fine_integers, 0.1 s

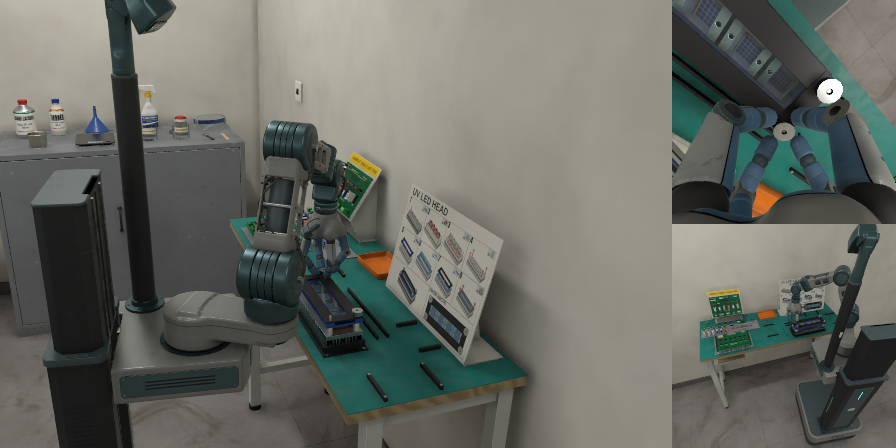R 385 264 100, 0 0 -100, -13 99 0, 30, tips 0 -24 157, 24 0 157, 0 24 157, -24 0 157. Base. Camera 92 -1200 792, 20 91 -36, 98 -20 3
38525,26394,9976,1972,-31327,-25,2972,0,-2429,15741,2431,0,15723,0,2443,15728,-2406,0,15699,0,0,0

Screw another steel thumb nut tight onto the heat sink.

38537,26398,9966,10037,-29822,40,2954,0,-2435,15738,2443,0,15719,0,2455,15724,-2355,0,15742,15,0,-1
